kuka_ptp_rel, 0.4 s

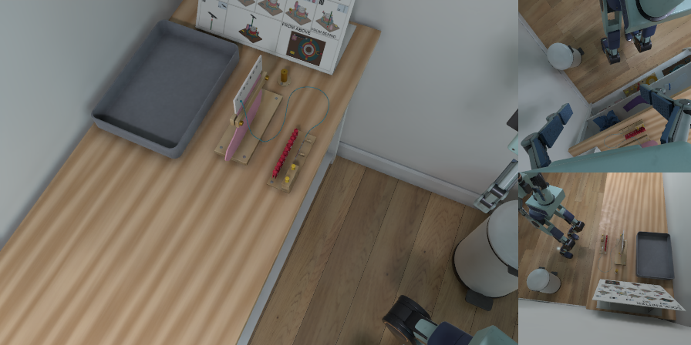R joints 30 -9 -15 107 -2 81 -45, 256 -244 1089, 0 0 -100, 0 100 0, 138. Torso joints 254. Base. Camera 308 284 1825, 32 -31 -89, -74 -67 -3

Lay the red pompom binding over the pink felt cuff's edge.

SET_base({forward 62.7, left -57.9, turn_left 7.03})
